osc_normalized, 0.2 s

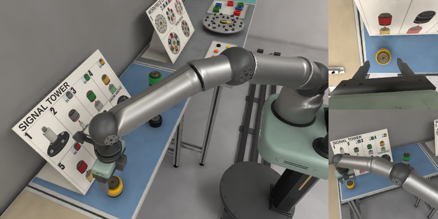R 553 511 90, 9 0 -100, 8 -100 1, 80. Camera 282 805 736, 25 -67 -70, -93 -36 1

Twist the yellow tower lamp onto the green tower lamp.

[-0.002, 0.000, -0.001, 0.000, 0.000, 0.000, -0.45]
